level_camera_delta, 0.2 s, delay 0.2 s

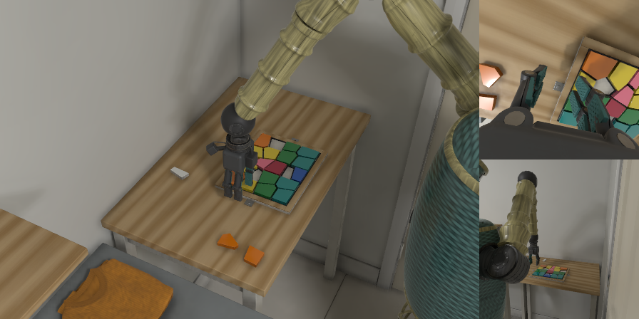R -11 1110 1150, 0 100 1, 45 -1 90, 54. Base. Camera 1173, 0 66 75, 100 1 0

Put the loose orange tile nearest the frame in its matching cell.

R489507424499493500500 B500500500
